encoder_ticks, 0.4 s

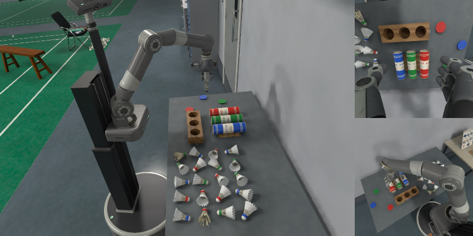R joints -28 30 15 83 -31 81 -70, 526 376 353, 0 0 -100, -2 100 0, 130, tips 0 -79 176, 30 75 178, 0 75 178, -30 75 178. Torso joints 777. Base. Camera 580 -1069 1133, -16 79 -59, 99 12 -9
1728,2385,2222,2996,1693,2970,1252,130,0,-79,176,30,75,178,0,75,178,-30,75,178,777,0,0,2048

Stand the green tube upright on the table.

1742,2450,2217,2984,1697,2902,1245,102,0,-68,175,30,55,178,0,55,178,-30,55,178,777,0,0,2048
